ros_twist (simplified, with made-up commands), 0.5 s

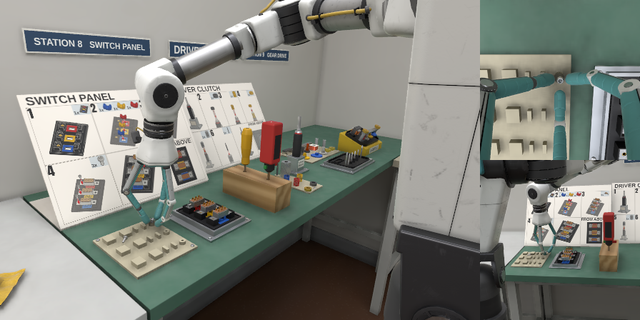R 549 -107 25, 14 -2 -99, -61 -79 -7, 16, tips 0 -15 199, 13 8 199, -12 7 200. Camera 32 340 377, 52 -80 -30, -83 -55 4

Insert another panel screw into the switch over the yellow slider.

twist: {linear: {x: 0.000, y: 0.000, z: 0.000}, angular: {x: 0.00, y: 0.00, z: 0.00}}
gripper: {position: 0.008}
thumb: {thumb_x: 0.000, thumb_y: 0.007, thumb_z: 0.000}
index: {index_x: -0.004, index_y: -0.001, index_z: 0.000}
middle: {middle_x: 0.008, middle_y: -0.005, middle_z: -0.002}
